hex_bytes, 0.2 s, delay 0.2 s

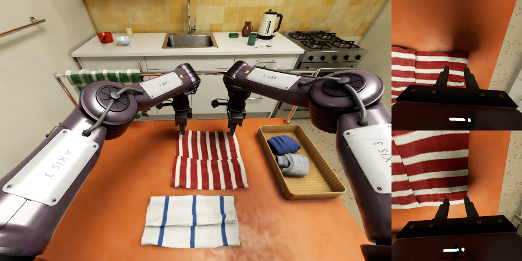R 164 514 499, 1 100 0, 0 0 100, 36. L -60 515 506, 0 100 0, 0 0 100, 36. Base. Head 0 46. Camera 1412, 0 72 69, 100 0 0

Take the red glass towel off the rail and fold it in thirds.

8098418E17FF81D7FFAB880A82E8D2800800800ABE800800800800800
